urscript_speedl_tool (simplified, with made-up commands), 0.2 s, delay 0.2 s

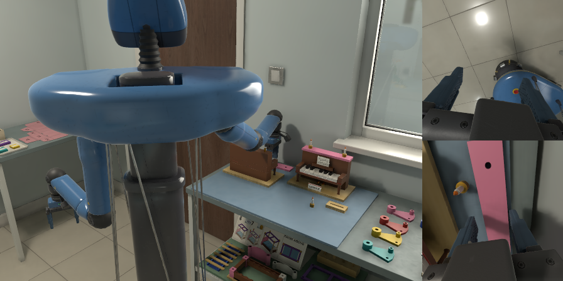R 310 781 1731, 0 100 -1, 58 1 81, 54. L -651 903 1343, 0 100 0, 92 0 39, 94. Base. Camera 1563, 0 37 93, 100 1 0

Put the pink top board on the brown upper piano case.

right: speedl(in_tool([-0.003, 0.004, 0.011, -0.02, 0.02, 0.02]), a=5)
right: rq_move(108)
left: speedl(in_tool([0.000, 0.000, 0.000, 0.00, 0.00, 0.00]), a=5)
left: rq_move(0)
set_base([0.000, 0.000, 0.00])
